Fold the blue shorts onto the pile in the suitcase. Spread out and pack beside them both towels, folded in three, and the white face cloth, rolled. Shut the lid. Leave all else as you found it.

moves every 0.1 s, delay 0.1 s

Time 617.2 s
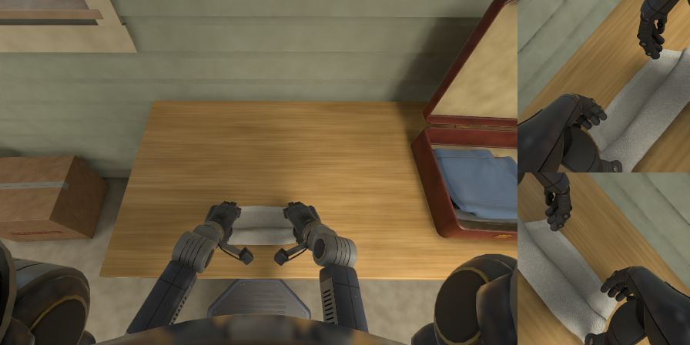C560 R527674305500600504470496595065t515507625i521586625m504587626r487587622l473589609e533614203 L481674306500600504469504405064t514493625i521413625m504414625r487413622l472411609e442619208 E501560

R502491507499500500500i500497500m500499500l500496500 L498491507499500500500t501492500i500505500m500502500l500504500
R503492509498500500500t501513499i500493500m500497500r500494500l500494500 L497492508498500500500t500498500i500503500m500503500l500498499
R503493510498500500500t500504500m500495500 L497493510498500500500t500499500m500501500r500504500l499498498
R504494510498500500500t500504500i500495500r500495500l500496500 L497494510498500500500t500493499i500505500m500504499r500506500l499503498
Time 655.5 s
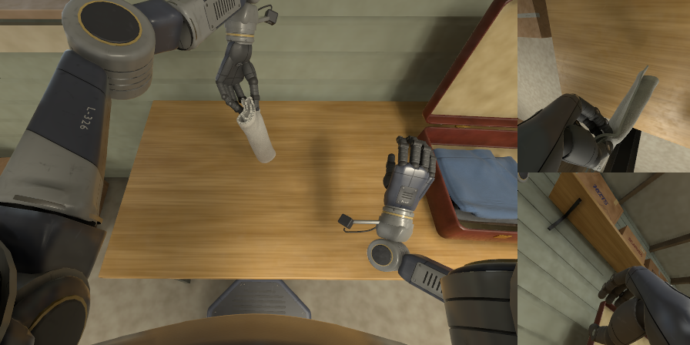C560 R582615331526518595505402517039t515520625i521574626m504574626r487575621l472577609e616594230 L499604355544551426567426489004t512464624i521444625m504444624r487448622l473447610e455547321 E501560

L509498499497487496500e496503501
L508497499497487497500e494505501
L508498499497487497500e493506502
L508499499497488497500e493505501
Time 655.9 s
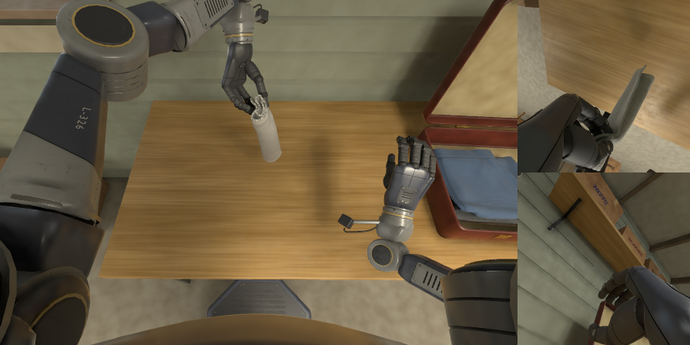C560 R582614331526518595505402517039t515520625i521574626m504574626r487575621l472577609e616594230 L504603355561546435564423505004t512464624i521444625m504444624r487448622l473447610e452548322 E501560

L508498499497488496500e491503501
L508498499497488496500
L507498499497489497500
L507499499497490497500
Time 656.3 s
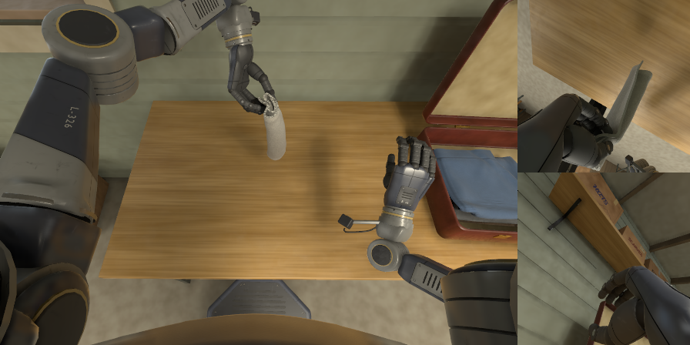C560 R582615331526518595505402517039t515520625i521574626m504574626r487575621l472577609e616594230 L509603356572540444558421518004t512464624i521444625m504444624r487448622l473447610e448549322 E501560

L507499499498490497500
L506499499498490498500
L506498499498491498500
L506499499498491498500
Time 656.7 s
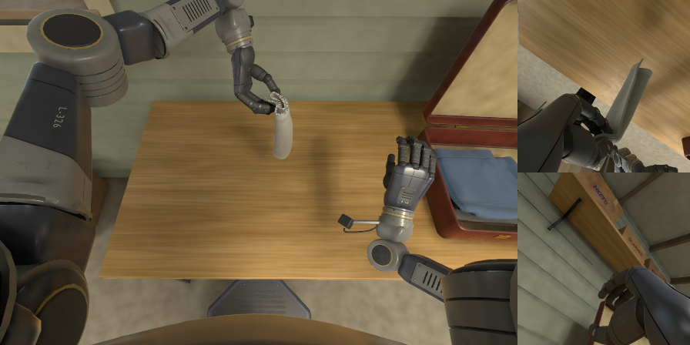C560 R582615331526518595505402517039t515520625i521574626m504574626r487575621l472577609e616594230 L513603357582535454552420530004t512463624i521444625m504444624r487448622l473447610e444550322 E501560

L506499499498492497500
L505498499498493497500
L504499499498493498500
L503499499499494499500
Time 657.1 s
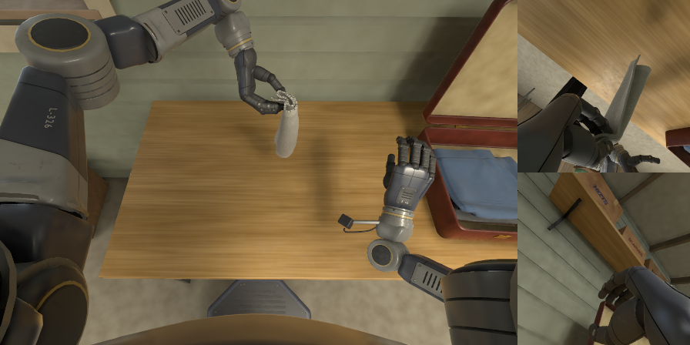C560 R582615331526518595505402517039t515520625i521574626m504574626r487575621l472577609e616594230 L516602357588531464545419538004t512463624i521444625m504444624r487448622l473447610e440551322 E501560

L501499499e497506500
Le500504500
hold
hold
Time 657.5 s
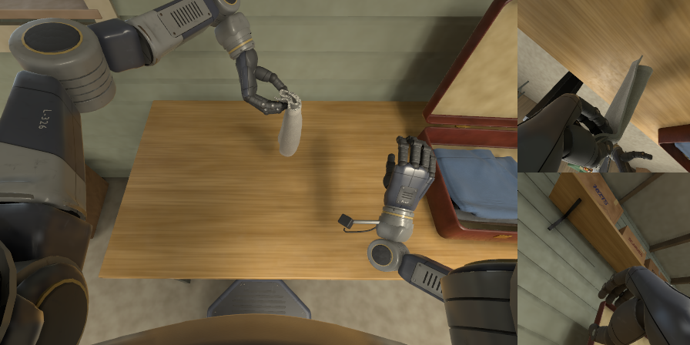C560 R582614331526518595505402517039t515520625i521574626m504574626r487575621l472577609e617594230 L517602357590530468542419541004t512463624i521444625m504444624r487448622l473447610e438552321 E501560

hold
hold
R498499499 L498500498
hold
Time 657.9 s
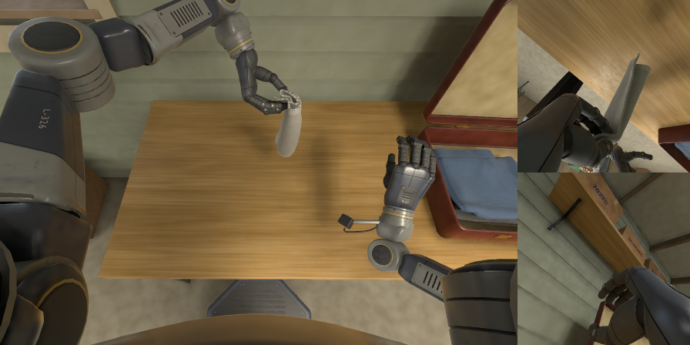C560 R582614331526518595505402517039t515520625i521574626m504574626r487575621l472577609e616594230 L517602357590530468542419541004t512463624i521444625m504444624r487448622l473447610e438552321 E501560

hold
hold
hold
hold
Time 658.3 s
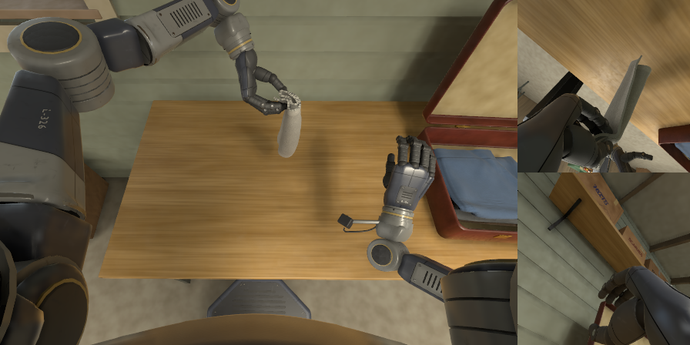C560 R582614331526518595505402517039t515520625i521574626m504574626r487575621l472577609e616594230 L517602357590530468542419541004t512463624i521444625m504444624r487448622l473447610e438552321 E501560

hold
hold
hold
hold
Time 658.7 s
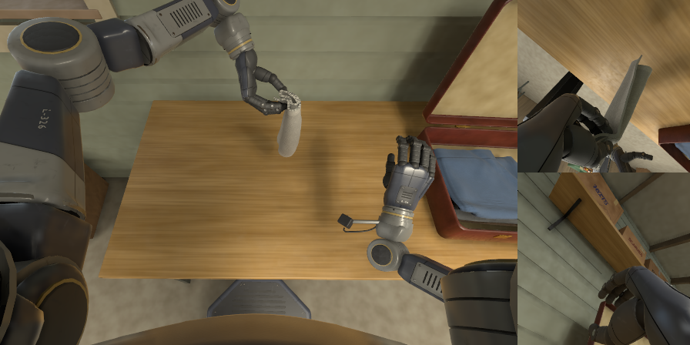C560 R582614331526518595505402517039t515520625i521574626m504574626r487575621l472577609e616594230 L517602357590530468542419541004t512463624i521444625m504444624r487448622l473447610e438552321 E501560

hold
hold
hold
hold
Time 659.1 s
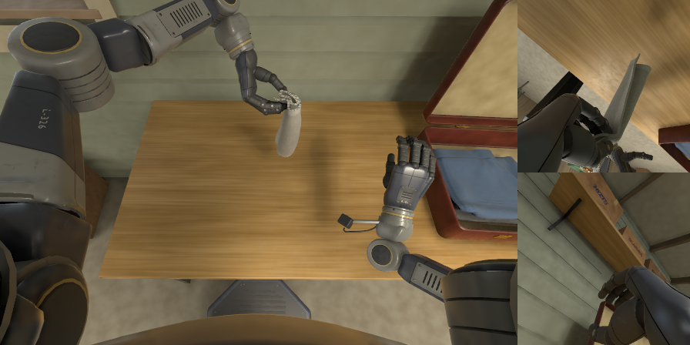C560 R582614331526518595505402517039t515520625i521574626m504574626r487575621l472577609e616594230 L517602357590530468542419541004t512463624i521444625m504444624r487448622l473447610e438552321 E501560

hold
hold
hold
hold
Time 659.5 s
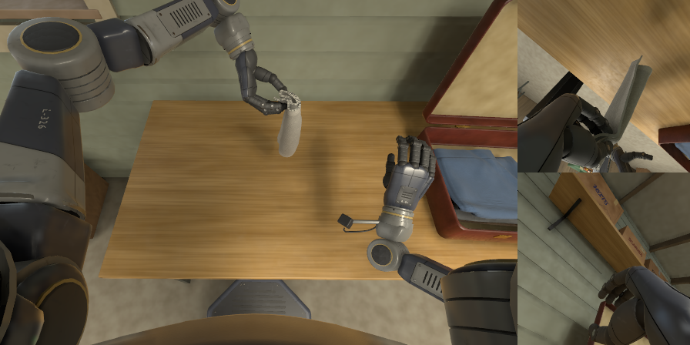C560 R582614331526518595505402517039t515520625i521574626m504574626r487575621l472577609e616594230 L517602357590530468542419541004t512463624i521444625m504444624r487448622l473447610e438552321 E501560

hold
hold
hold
B500499500
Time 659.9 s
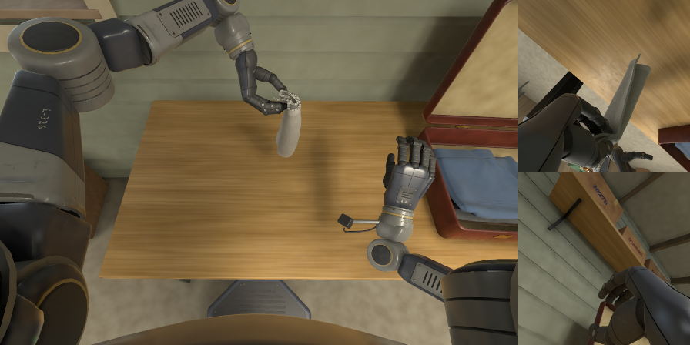C560 R582614331526518595505402517039t515520625i521574626m504574626r487575621l472577609e616594230 L517602357590530468542419541004t512463624i521444625m504444624r487448622l473447610e438552321 E501560

B500496500
B500491500
B500486499
B501482499
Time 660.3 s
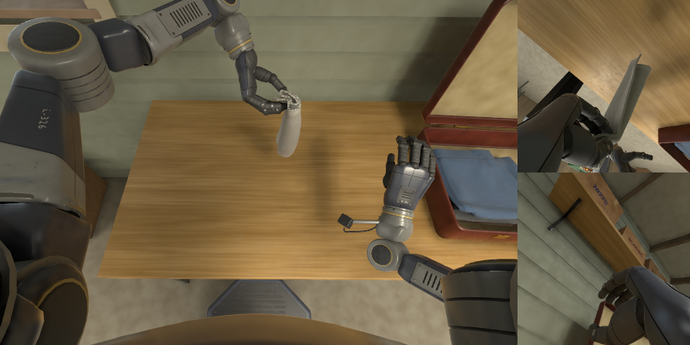C560 R582614331526518595505402517039t515520625i521574626m504574626r487575621l472577609e618594230 L517602357590530468542419541004t512463624i521444625m504444624r487448622l473447610e440552321 E501560

L502499498 B501477499
B501473499
B501469499
B501465499
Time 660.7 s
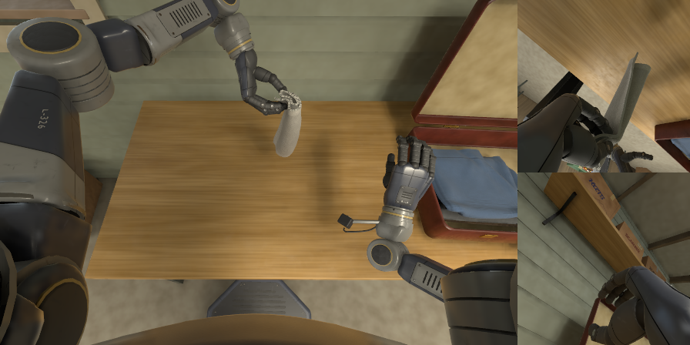C560 R582614331526518595505402517039t515520625i521574626m504574626r487575621l472577609e619594230 L517602357590530468542419541004t512463624i521444625m504444624r487448622l473447610e440552321 E501560

B500461499
B501457498
B501453498
B501450498
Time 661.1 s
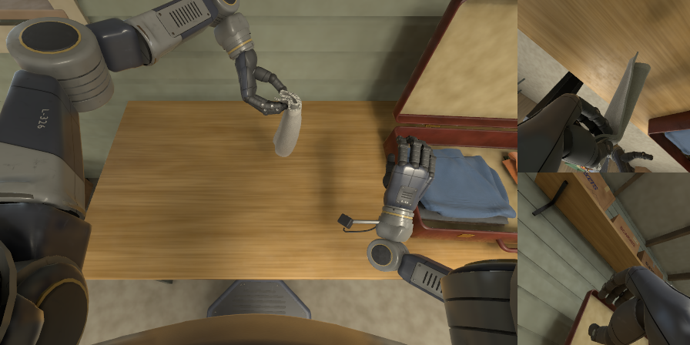C560 R582614331526518595505402517039t515520625i521574626m504574626r487575621l472577609e617594230 L517602357590530468542419541004t512463624i521444625m504444624r487448622l473447610e438552321 E501560

B501448498
B502445498
B502442498
B501440498
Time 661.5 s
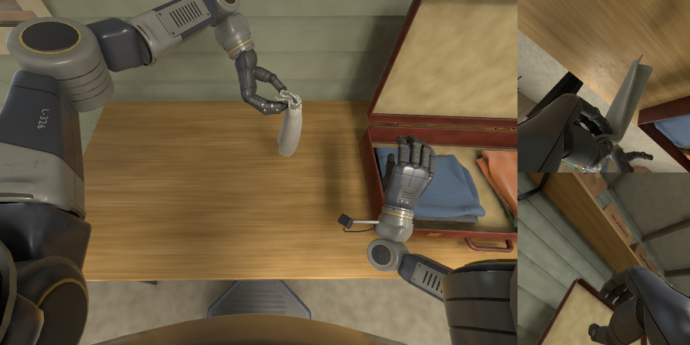C560 R582614331526518595505402517039t515520625i521574626m504574626r487575621l472577609e617594230 L517602357590530468542419541004t512463624i521444625m504444624r487448622l473447610e438552321 E501560

B501438498
B501436497
B502435497
B502434498
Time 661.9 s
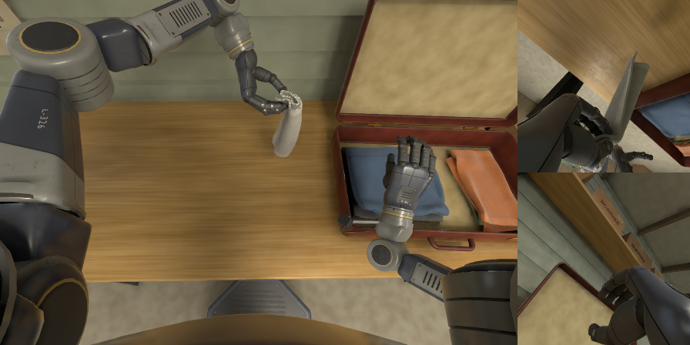C560 R582614331526518595505402517039t515520625i521574626m504574626r487575621l472577609e617594230 L517602357590530468542419541004t512463624i521444625m504444624r487448622l473447610e438552321 E501560

B501433498
B501433497
B502433497
B502434498
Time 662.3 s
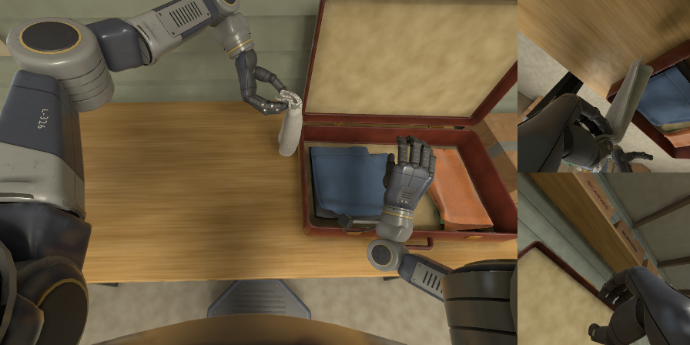C560 R582614331526518595505402517039t515520625i521574626m504574626r487575621l472577609e616594230 L517602357590530468542419541004t512463624i521444625m504444624r487448622l473447610e437552321 E501560

B501434498
B501435497
B502436497
B502438498
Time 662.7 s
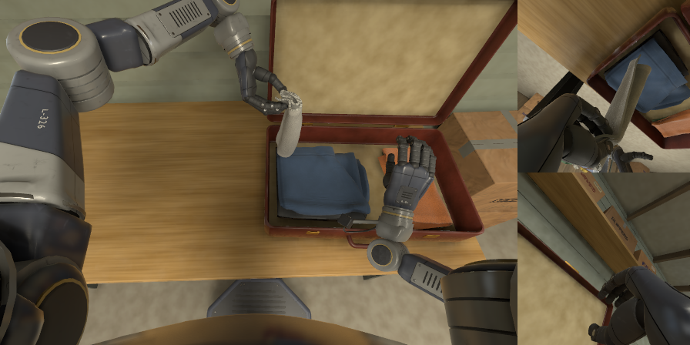C560 R582614331526518595505402517039t515520625i521574626m504574626r487575621l472577609e616594230 L517602357590530468542419541004t512463624i521444625m504444624r487448622l473447610e437552321 E501560

B501440498
B501443498
B501445498
B501447498
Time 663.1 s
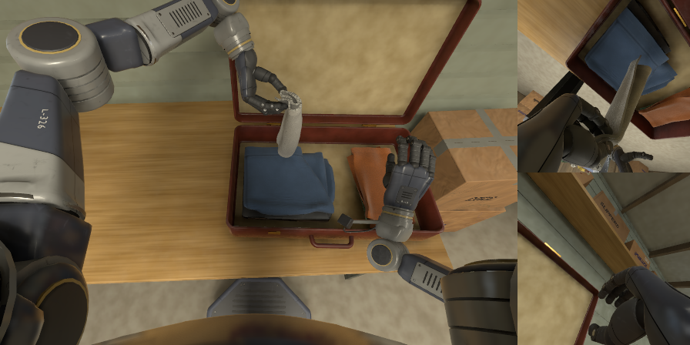C560 R581615331526518595505402517039t515520625i521574626m504574626r487575621l472577609e616594230 L517602357590530468542419541004t512463624i521444625m504444624r487448622l473447610e437552321 E501560

B501450498
B502454498
B501458498
B501461499
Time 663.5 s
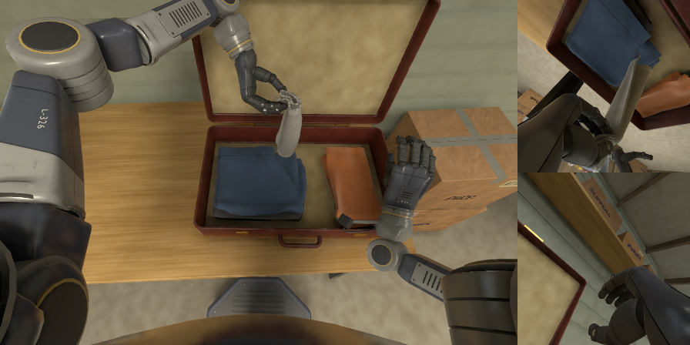C560 R581614331526518595505402517039t515520625i521574626m504574626r487575621l472577609e616594231 L516602357590530468542419541004t513463624i521444625m504444624r487448622l473447610e437552321 E501560

B501465499
B501469499
B500473499
B500477499
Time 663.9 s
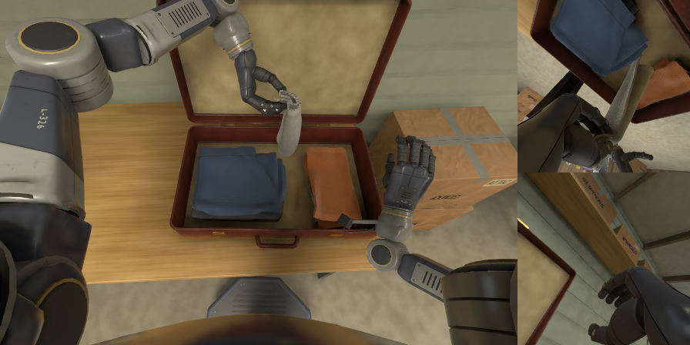C560 R581614331526518595505402517039t515520625i521574626m504574626r487575621l472577609e616594230 L516602357590530468542419541004t513463624i521444625m504444624r487448622l473447610e437552321 E501560

B501482499
B501487499
B500491500
hold
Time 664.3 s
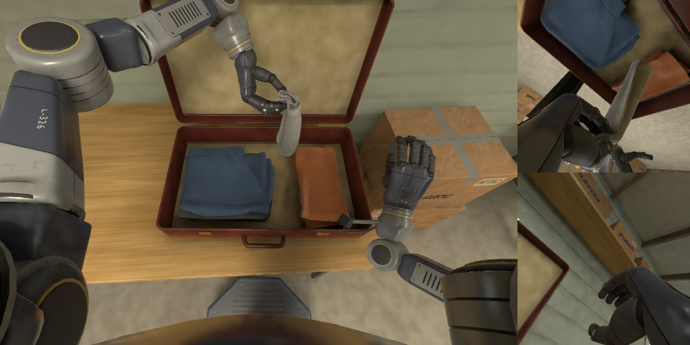C560 R581614331526518595505402517039t515520625i521574626m504574626r487575621l472577609e616594231 L516602357590530468542419541004t513463624i521444625m504444624r487448622l473447610e436552321 E501560

hold
hold
hold
hold
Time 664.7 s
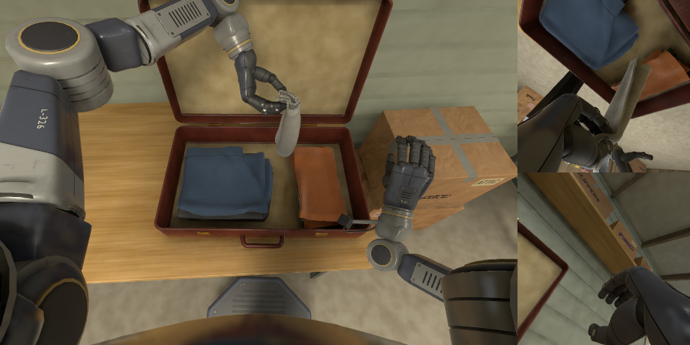C560 R581614331526518595505402517039t515520625i521574626m504574626r487575621l472577609e616594231 L517602357590530468542419541004t513463624i521444625m504444624r487448622l473447610e437552321 E501560

hold
hold
hold
hold
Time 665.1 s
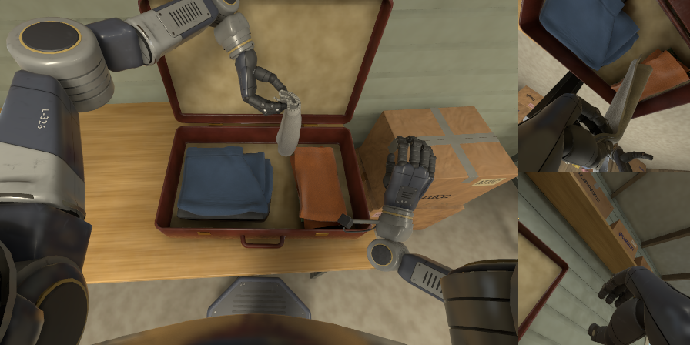C560 R582614331526518595505402517039t515520625i521574626m504574626r487575621l472577609e616594230 L517602357590530468542419541004t513463624i521444625m504444624r487448622l473447610e437552321 E501560

hold
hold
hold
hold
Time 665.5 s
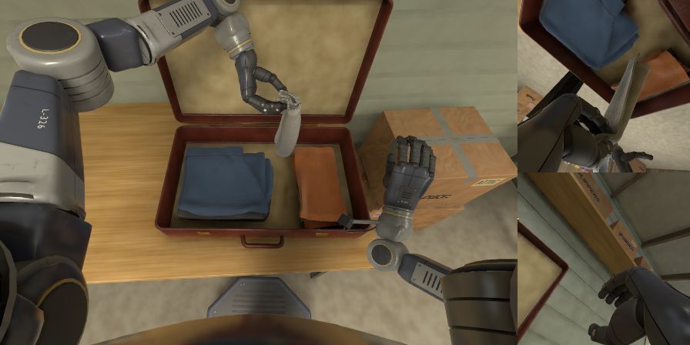C560 R582614331526518595505402517039t515520625i521574626m504574626r487575621l472577609e616594230 L517602357590530468542419541004t513463624i521444625m504444624r487448622l473447610e437552321 E501560

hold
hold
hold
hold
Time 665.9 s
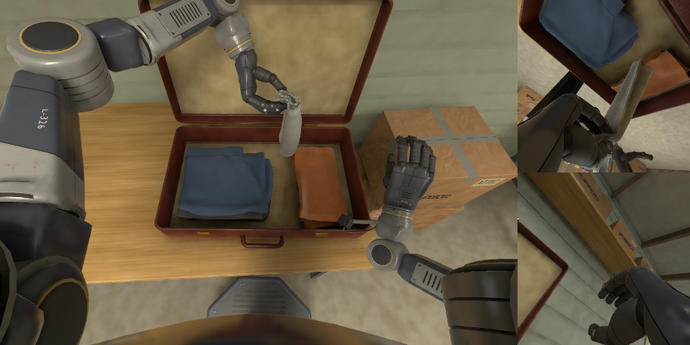C560 R582614331526518595505402517039t515520625i521574626m504574626r487575621l472577609e616594230 L517602357590530468542419541004t513463624i521444625m504444624r487448622l473447610e437552321 E501560

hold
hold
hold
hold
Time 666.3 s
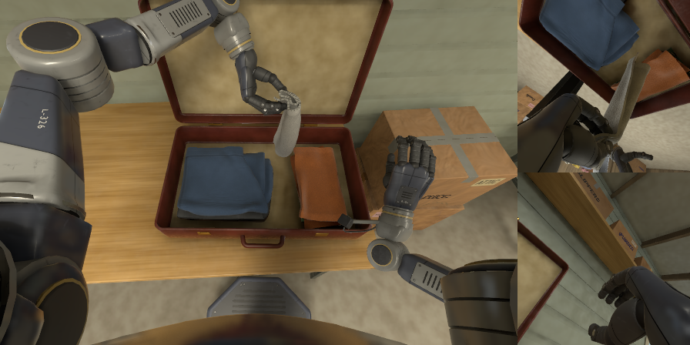C560 R582614331526518595505402517039t515520625i521574626m504574626r487575621l472577609e616594230 L517602357590530468542419541004t513463624i521444625m504444624r487448622l473447610e437552321 E501560

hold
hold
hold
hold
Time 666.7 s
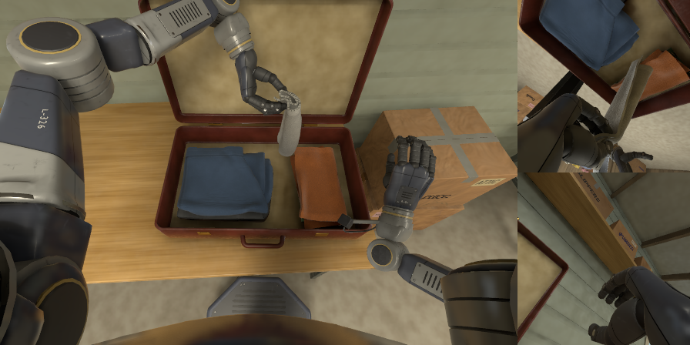C560 R582614331526518595505402517039t515520625i521574626m504574626r487575621l472577609e616594230 L517602357590530468542419541004t513463624i521444625m504444624r487448622l473447610e437552321 E501560

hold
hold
L498502500500498498500
L498504501500496496500e490512498
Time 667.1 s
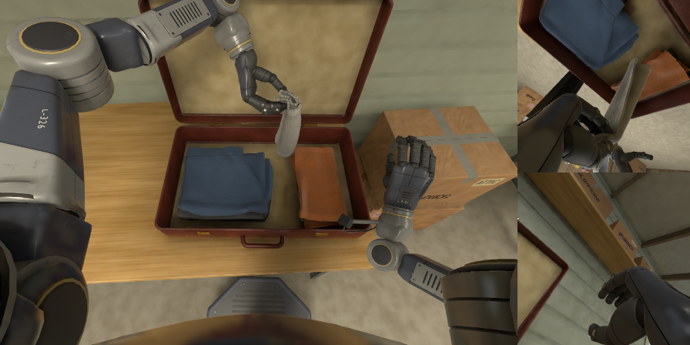C560 R582614331526518595505402517039t515520625i521574626m504574626r487575621l472577609e616594230 L517602357590530468542419541004t513463624i521444625m504444624r487448622l473447610e437552321 E501560

L497506502500494494500e487517498
L497507503500493493500e486516497
L496508503500492492500e483520495
L496509503500492491500e483524494
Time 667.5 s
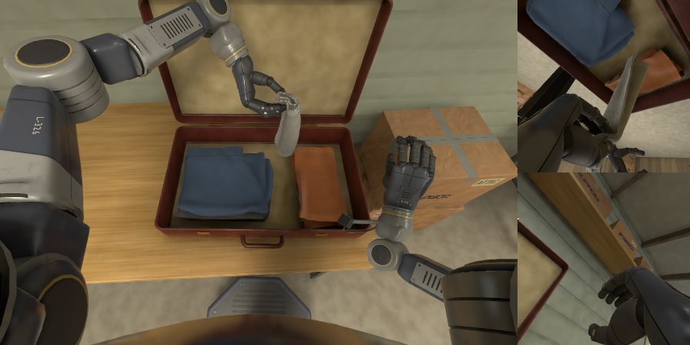C560 R582615331526518595505402517039t515520625i521574626m504574626r487575621l472577609e616595230 L517605359594523475532416544004t513463624i521444625m504444624r487448622l473447610e432558320 E501560

L497510504500491491500e484524493
L497510505500490491500
L497510504500490490500
L497510504500490490500
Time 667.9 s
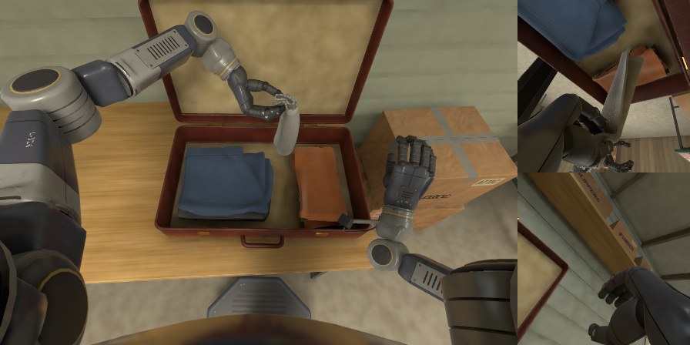C560 R582614331526518595505402517039t515520625i521574626m504574626r487575621l472577609e617594230 L516608362599510488514413547004t513463624i521445625m504444624r487448622l473447610e424567317 E501560

L497511504499491490500
L498510504499491491500
L498509504500492492500
L498508503500493493500
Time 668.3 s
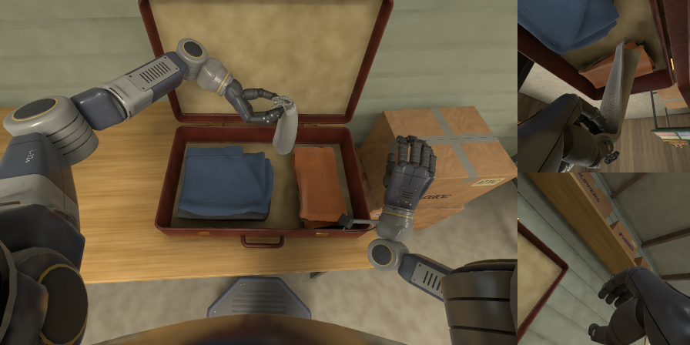C560 R582614331526518595505402517039t515520625i521574626m504574626r487575621l472577609e617594230 L515613365600494504492413549004t513463624i521445625m504444624r487448622l473447610e418579312 E501560

L498506502500494494500
L498504501500495495500
L499502500500497497500
hold
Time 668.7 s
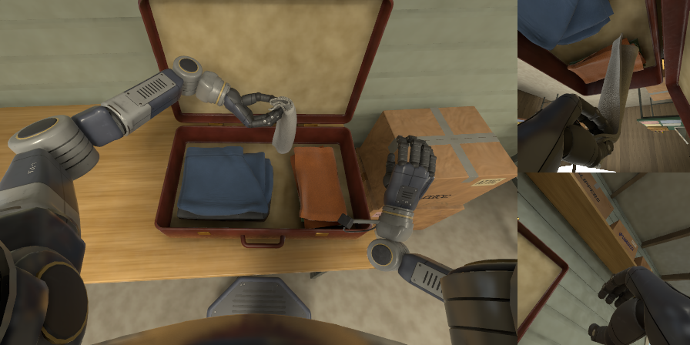C560 R582614331526518595505402517039t515520625i521574626m504574626r487575621l472577609e617594230 L515615366598485512481414548004t513463624i521445624m504444624r487448622l473447610e417584309 E501560

hold
hold
hold
L499503499
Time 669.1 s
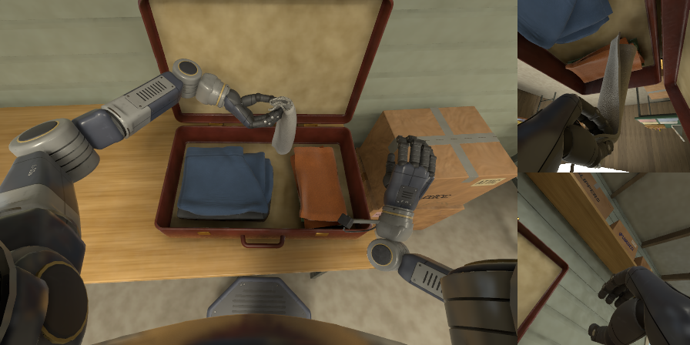C560 R582614331526518595505402517039t515520625i521574626m504574626r487575621l472577609e617594230 L515615367598485513481414548004t513463624i521445624m504444624r487448622l473447610e417584309 E501560

L499507498501499499500
L500508498
L500509498e503502500
L500510498501499499500
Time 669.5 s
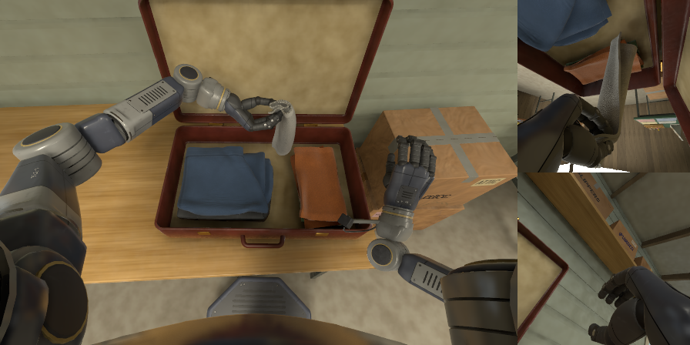C560 R582614331526518595505402517039t515520625i521574626m504574626r487575621l472577609e617594230 L515618367598484513480414547004t513464624i521445624m504444624r487448622l473447610e417586308 E501560

L499511499
L499512499501499499500
L499512498501499499500
L499513497501499499500
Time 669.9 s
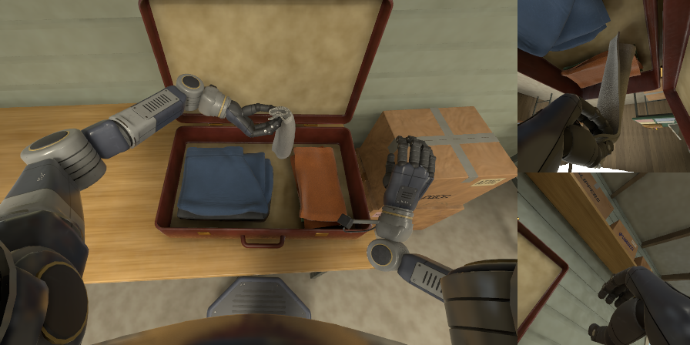C560 R582615331526518595505402517039t515520625i521574626m504574626r487575621l472577609e617594230 L515625366597483514478414545004t513464624i521445624m504444624r487448622l473447610e418589307 E501560

L499513497501499499500
L500513497501499499500
L500513496502499499500
L499514491503499499500
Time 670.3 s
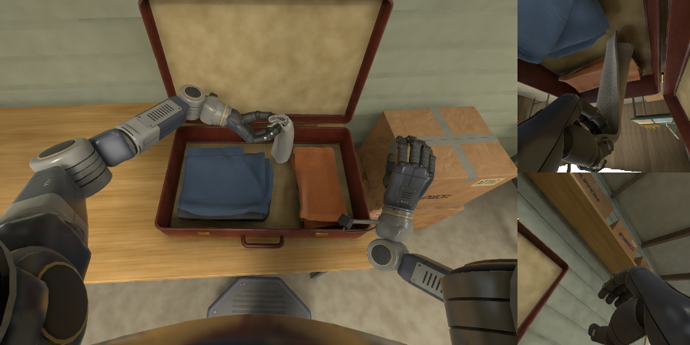C560 R582614331526518595505402517039t515520625i521574626m504574626r487575621l472577609e617594230 L515630366597481515476413544004t513464624i521445624m504444624r487448622l473447610e419592305 E501560

L499514487503499499500
L499514483504500499500e494509490
L499514482504500499500
L499514481504499500500
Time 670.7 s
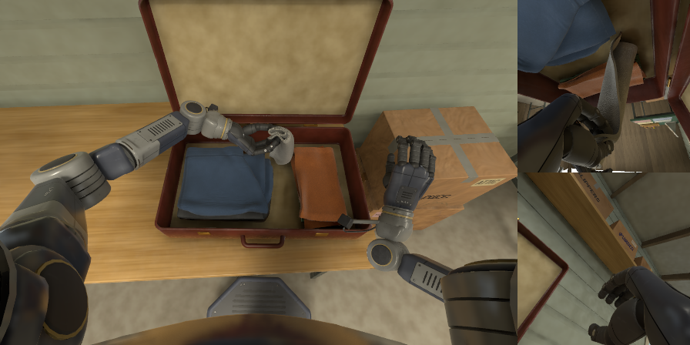C560 R582614331526518595505402517039t515520625i521574626m504574626r487575621l472577609e617594231 L515636360597479515475411539004t514464624i521445624m504444624r487448622l473447610e417597301 E501560

L499514481504500500500
L499513481505500501500
L499512480507501501500
L499512479507501501500
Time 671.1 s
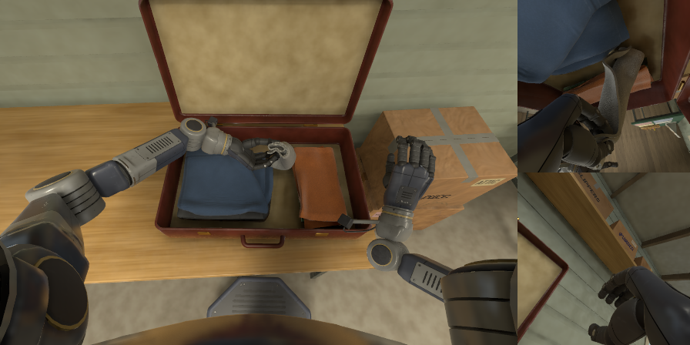C560 R582615331526518595505402517039t515520625i521574626m504574626r487575621l472577609e616594231 L515643352597478514475409532004t514463624i521445624m504444624r487448622l473447610e414602295 E501560

L499511480507501502500
L499510481507501502500e493505489
L499510481507501501500e493504489
L500509482507501502500e495505489
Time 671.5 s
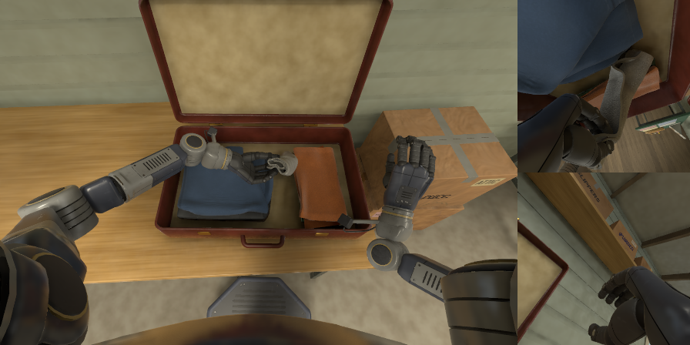C560 R582614331526518595505402517039t515520625i521574626m504574626r487575621l472577609e617594231 L514648342597479509478405521004t514463624i521445625m504444624r487448622l473447610e410606287 E501560

L500509484506501503500e496504490
L500508485506502504500e496501494
L499508487507502505500e495498497
L499507488507502505500m501503499
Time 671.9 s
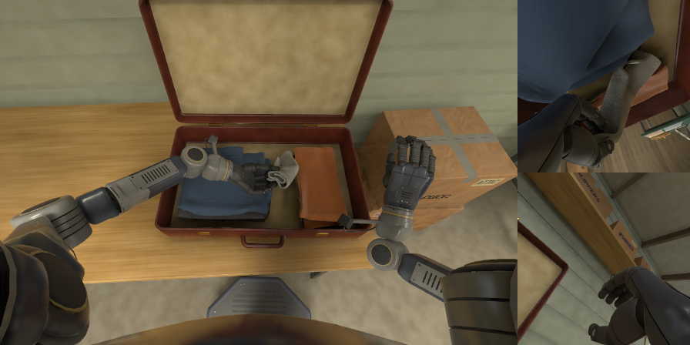C560 R582614331526518595505402517039t515520625i521574626m504574626r487575621l472577609e617595231 L515652336599484505484402511004t514463624i521444625m504444624r487448622l473447610e408607284 E501560

L499506489506502505500
L500505489505502505500
L500505490505502505500
L500505492505502504500
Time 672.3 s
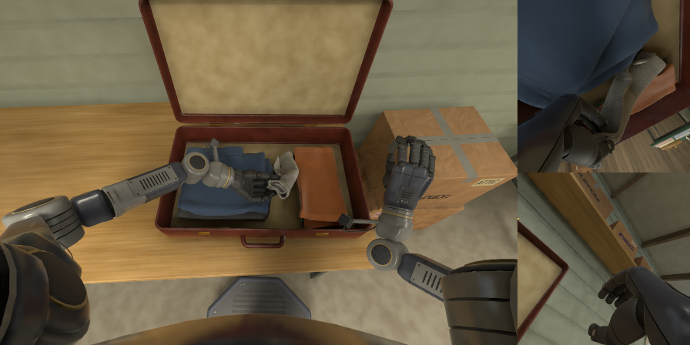C560 R582615331526518595505402517039t515520625i521574626m504574626r487575621l472577609e617595231 L515655332600490502490401504004t515463624i521444625m504444625r487448622l473447610e406605284 E501560

L500504493505501503500
L499503493504501503500
L499503494503501503500
hold
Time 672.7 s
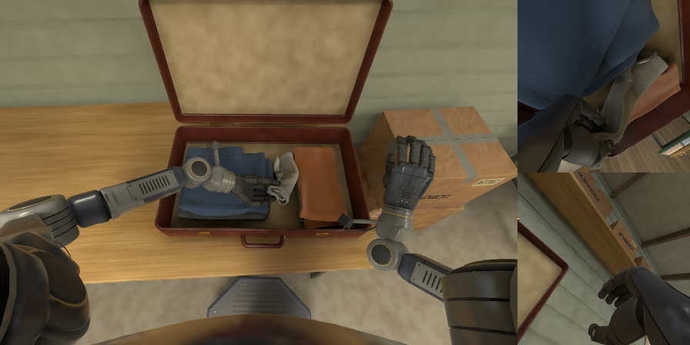C560 R582615331526518595505402517039t515520625i521574626m504574626r487575621l472577609e616595231 L515657329600495499495400498004t515463624i521444625m504444625r487448622l473447610e405604284 E501560

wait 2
L500499499
hold
L501499499
hold
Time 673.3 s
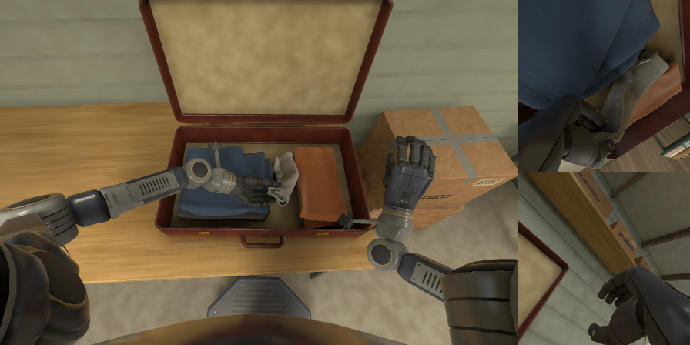C560 R582615331526518595505402517039t515520625i521574626m504574626r487575621l472577609e616595231 L515657329600496499496400497004t515463624i521444625m504444625r487448622l473447610e404603284 E501560

hold
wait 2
L499496500500501502500
L500492502500501503500
L500491503499501504500
